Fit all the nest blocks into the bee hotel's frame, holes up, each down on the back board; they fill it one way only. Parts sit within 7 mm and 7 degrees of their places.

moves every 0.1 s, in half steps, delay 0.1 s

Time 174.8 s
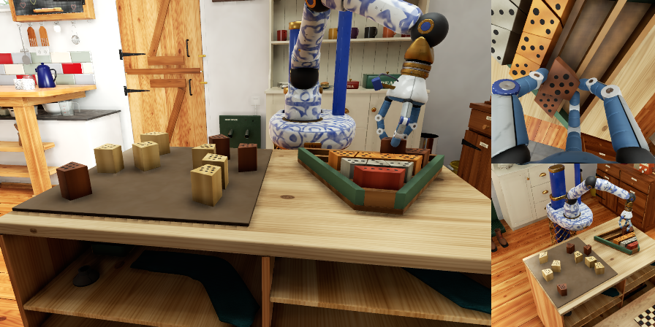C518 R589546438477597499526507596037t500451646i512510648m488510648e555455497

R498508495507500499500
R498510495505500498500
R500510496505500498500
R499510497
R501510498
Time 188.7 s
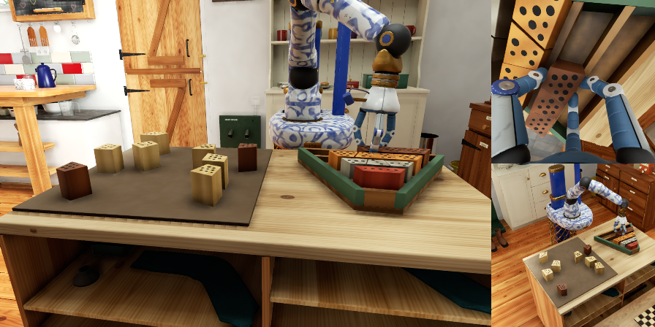C518 R578552441489599497526506597042t500449647i515509647m485509646e544452502

Rt500511499i508504498
Rt500514498i509502498m491502498
Rt500513498i509500498m490500498
Rt500512498i512500499m489499497
Rt500510498i516501500m487499498
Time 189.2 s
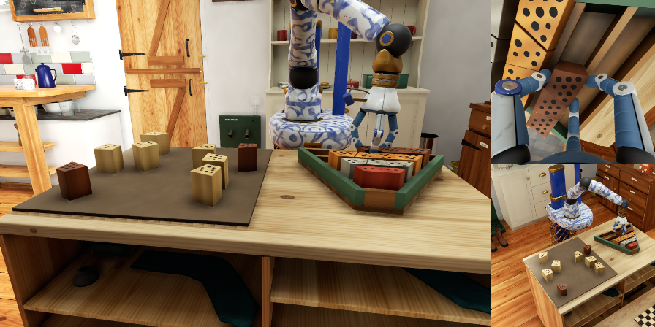C518 R578552440489599496526506596058t500455646i529516645m472516643e544452501

Rt500508499i519503502m484501500
hold
Rt500496501i497503502m499506503
Rt500493501m503506503
Rt500491501i491501500m505504502
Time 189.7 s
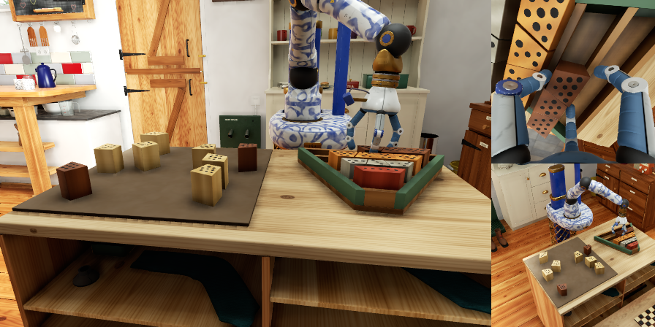C518 R578552440489599496525506596073t500452647i538520647m462521645e544452502

Rm502500500
Rt500497500
Rt500500499
R501490498t500504498
R501470498500504500500t500506497
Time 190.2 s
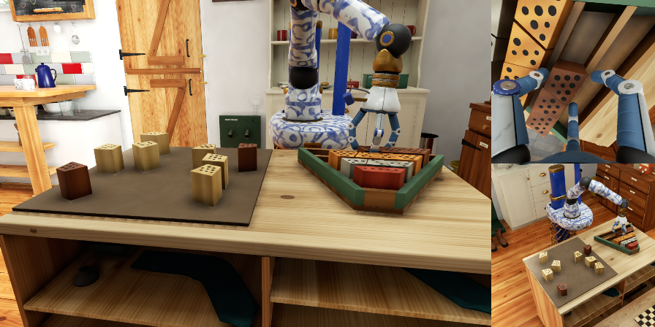C518 R578551440489599496525506596071t500451646i535520647m464521646e544451502

R506458501500516500500t500508498
R514462503498534499500t500503500
R525474499496556500500t500499502m500500501
R534490499496576500500t500496502i501501500
R540498500494588499500
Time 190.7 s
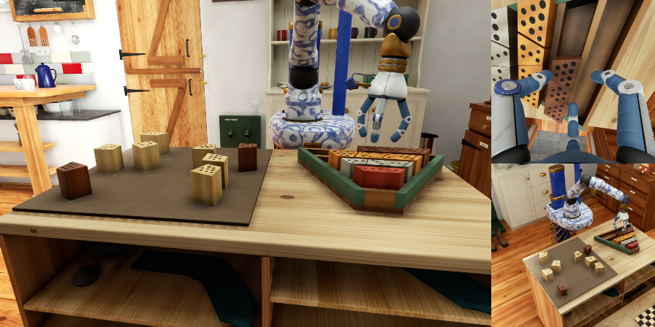C518 R583543440488599498562509578069t500455646i535520647m464521646e549449504

R542500501491594500500
R540498500490592502500
R538500501492586503500
R531500500495572502500
R522500500496552500500
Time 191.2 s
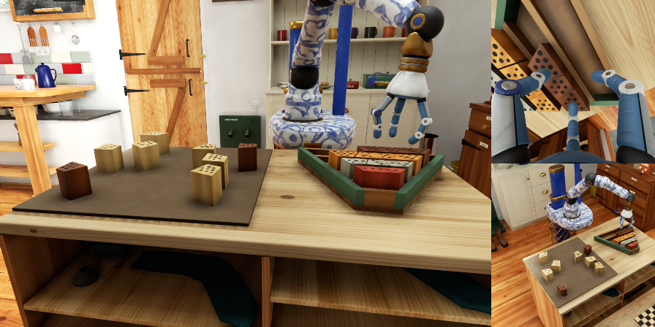C518 R594543440486599501599514504070t500453647i536521647m464521646e561450503

R512500499496530500500
R504500500497514501500
R502500501500504500500
hold
hold
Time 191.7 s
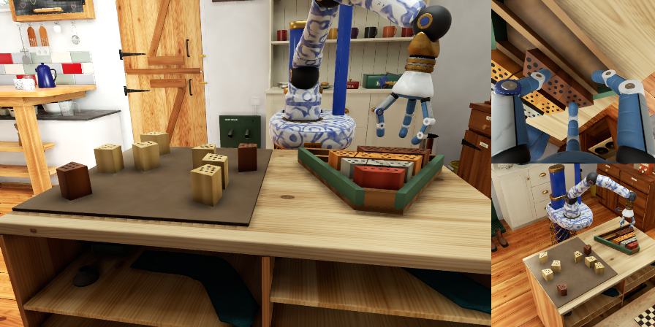C518 R595543440486599501599514493070t500453647i536521647m464521646e562450503

hold
B500496500
B500487500
B500477500
R496498500 B500469501
B500461501
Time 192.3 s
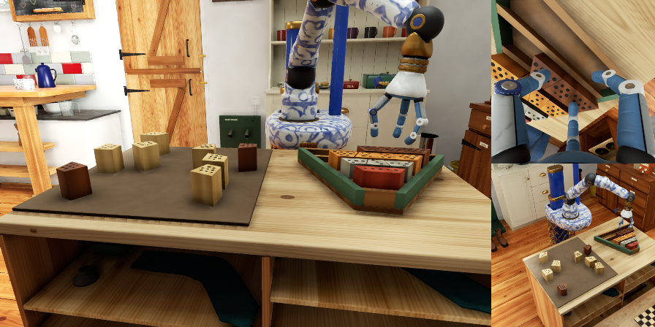C518 R588543441486599501599514494070t500453647i536521647m464521646e554450504

B500454501
B500448500
B500443500
B499440501
B499438501
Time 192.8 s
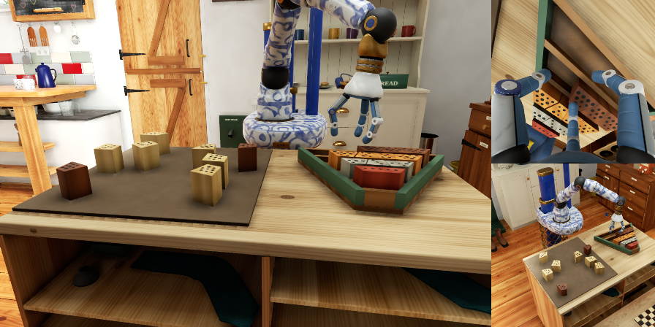C518 R561543446486599501599514494070t500453647i536521647m464521646e525450509

B500437501
B500438501
B500442501
B500446501
B500451501
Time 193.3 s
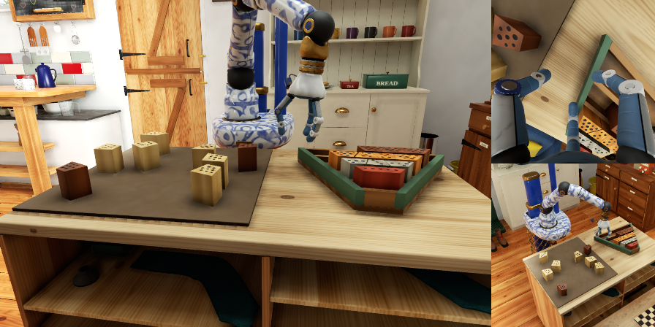C518 R529543451486599501599514494070t500453647i536521647m464521646e494450514

B500458500
B500466500
B500474500
B500483500
B500493500
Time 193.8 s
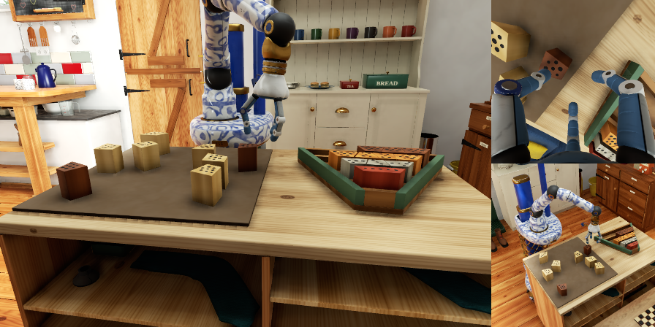C518 R510543454486599501599514494070t500453647i536521647m464521646e477450516

hold
hold
hold
Rt500490500i494496500m507496500
Rt500482500i493496503m507496503
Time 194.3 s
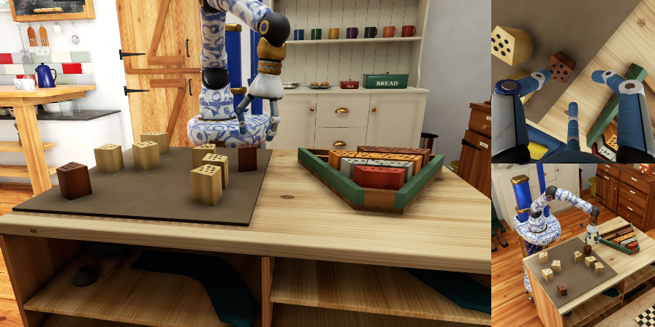C518 R509543454486599501599514494070t500453647i536520647m464521647e477450516

Ri493496503m507496503
Rt500490499i492496502m507496502
Rt500496500i489494500m510494501
Ri488493499m511494500
Ri488493498m511493499
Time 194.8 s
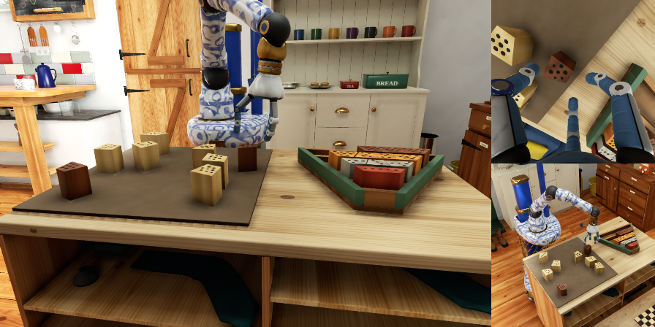C518 R510543454486599501599514494062t500435647i522513649m477513650e477450516

Ri488493497m513493497
Rm510494497
hold
hold
hold
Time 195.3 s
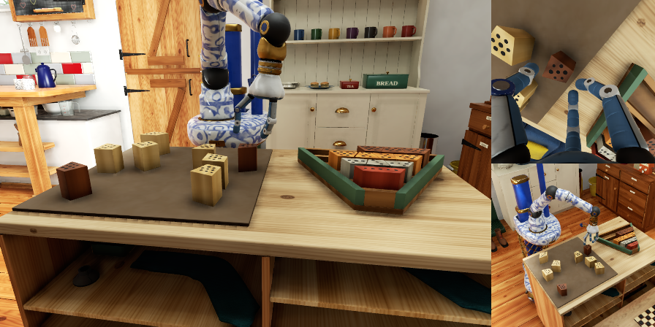C518 R510543454486599501599514494044t500434647i510506647m489506647e477450516

R495512497
R489524495499502502500
R490526497
R496520500
R500522500
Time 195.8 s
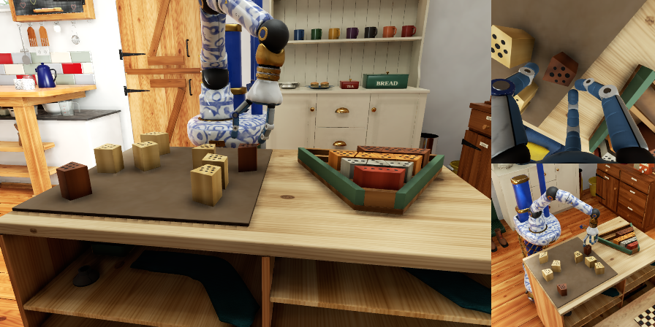C518 R508548454485599501599515493043t500434647i510506647m490506647e477452515

R500528500
R500528500
R497522501
R495510502
R493502501
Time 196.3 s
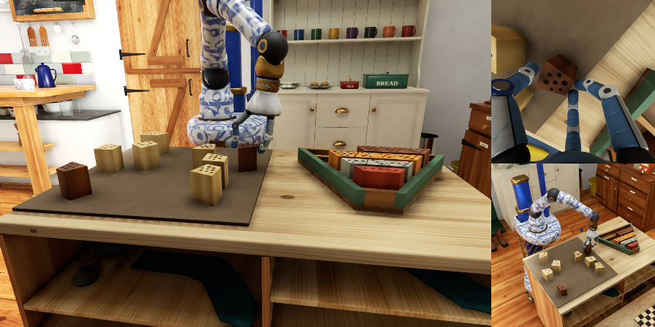C518 R508554454485599501599515494043t500434647i510506647m490506647e477453513

R496500500
hold
hold
hold
Rt500515500
hold
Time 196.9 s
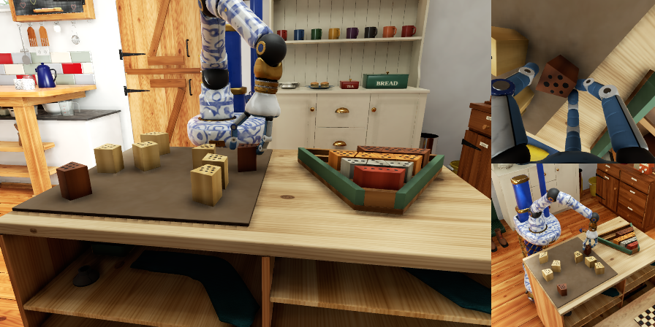C518 R507554454485599501599515494038t500441647i510506647m490506647e477453513

hold
Rt500509499
Rt500513499i501498500m499498500
Rt500516498i501497500m499497500
Rt500518497i501495499m499495499
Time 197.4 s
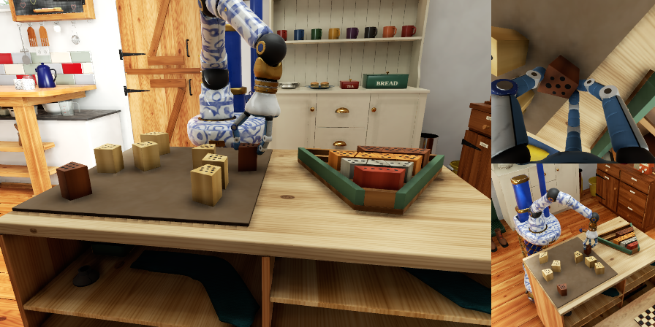C518 R507554454485599501599515493036t500448646i510508647m490508647e477453513

Rt500519498i501493499m499493499
Rt500519498i501490498m499490498
hold
hold
R514480498500490500500
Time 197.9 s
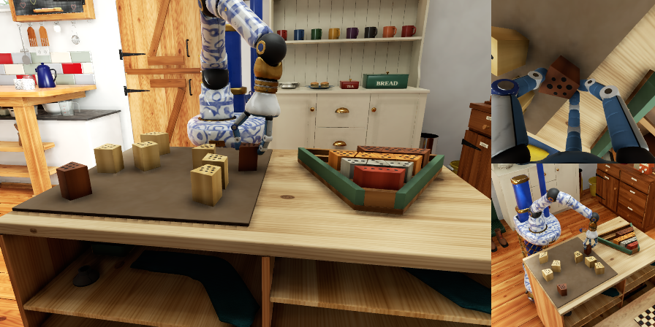C518 R507554454485599501599515494036t500449646i510509647m490509647e477453513

R534454495500476500500
R564424493500456500500
R591406488499436502500
R614420484498420504500
R628448483498412504500
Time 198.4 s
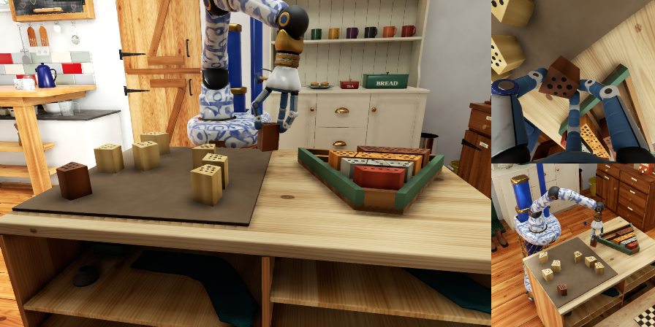C518 R526535451485599494590516540036t500449646i510509647m490509647e484453514

R637476483497408501500
R636494485497408501500
R622504486496418500500
R602510490496432500500
R569526493496454500500
